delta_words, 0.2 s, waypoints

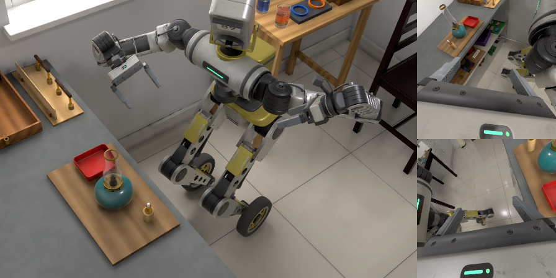R -110 1234 1293, 65 57 -51, -73 27 -62, 110. L 332 1130 1124, -78 61 14, 43 36 83, 110. Base. Camera 2197, 6 74 67, 100 -9 0

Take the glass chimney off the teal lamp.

R left 6 down 4 near 15 tipnear 1 cw 3 close 14 L left 38 down 4 near 22 tipaway 1 ccw 2 close 19
